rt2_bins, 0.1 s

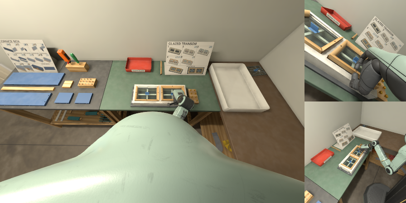R 511 -187 62, 9 -1 -100, 100 -2 9, 5, tips 22 38 128, 24 70 131, 8 53 77, -14 51 67. Base. Head 0 62. Camera 95 0 814, 47 0 -88, 0 -100 0

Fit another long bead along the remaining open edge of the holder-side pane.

0 128 129 128 126 128 130 255 128 128 128 128 128 128 128 128 128 128 128 128 128 128 128 128 128
